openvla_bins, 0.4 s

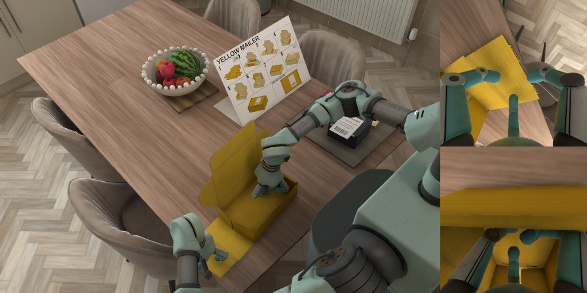R 157 159 1319, -4 66 75, 27 73 -62, 10, tips 0 1 145, 17 10 108, -16 9 108. L -39 348 1183, 20 54 82, -64 71 -30, 48, tips 0 32 133, 28 -16 132, -28 -16 133. Base. Camera 1127, -9 -65 -75

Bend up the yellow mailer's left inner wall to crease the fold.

128 128 128 128 128 128 46 128 128 128 128 128 128 128 128 128 128 130 130 128 128 127 87 128 128 128 128 128 128 128 128 128 128 128 128
